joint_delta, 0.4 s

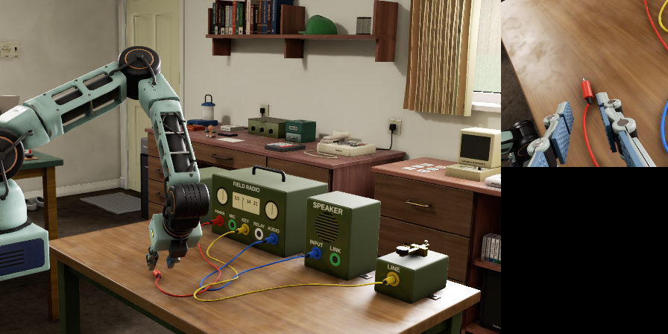R joints -2 63 -56 123 82 96 0, 371 -84 61, 25 69 -68, 94 -34 0, 32. Torso joints 319. Base. Camera -381 -1200 541, 66 73 -19, 74 -67 2

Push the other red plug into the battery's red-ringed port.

R494499505500505497505500 B500500500
